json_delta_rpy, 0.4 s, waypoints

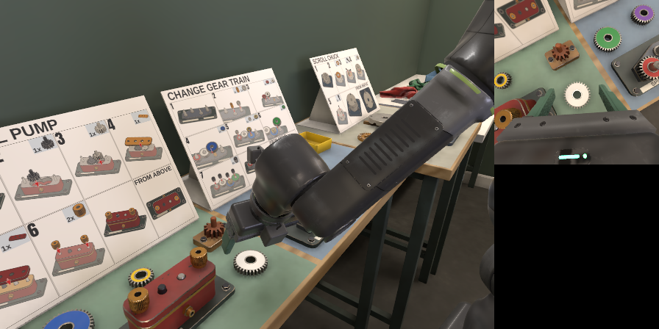R 440 191 59, 51 -13 -85, -25 -97 0, 84. Camera 57 524 442, 69 -59 -42, -65 -76 -1

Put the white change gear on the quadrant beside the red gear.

{"arm": {"position": {"x": 0.2, "y": 0.7, "z": -37.3}, "rotation": {"roll": -0.1, "pitch": 0.0, "yaw": -3.1}}}
